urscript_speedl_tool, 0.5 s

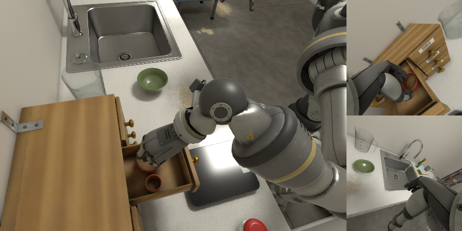R 231 314 665, 0 100 0, -87 0 50, 81, tips 13 -10 103, 18 89 104, 3 90 105, -11 90 102, -24 88 86. L -4 414 178, 0 100 0, 97 0 26, 27, tips 13 -19 104, 20 -59 105, 5 -60 105, -8 -34 56, -18 -33 50. Camera 606, 6 83 56, 100 -7 0

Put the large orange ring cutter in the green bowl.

speedl(in_tool([0.000, 0.000, 0.000, 0.00, 0.00, 0.00]), a=5) # right
rq_move(0) # right
set_thumb([0.000, 0.000, 0.000]) # right
set_index([0.000, 0.000, 0.000]) # right
set_middle([0.000, 0.000, 0.000]) # right
set_ring([0.000, 0.000, 0.000]) # right
set_little([0.000, 0.000, 0.000]) # right
speedl(in_tool([0.001, 0.002, 0.055, 0.00, 0.00, 0.00]), a=5) # left
rq_move(212) # left
set_thumb([0.000, -0.011, 0.000]) # left
set_index([0.000, 0.014, 0.000]) # left
set_middle([0.000, 0.014, 0.000]) # left
set_ring([0.000, 0.000, 0.000]) # left
set_little([0.000, 0.000, 0.000]) # left
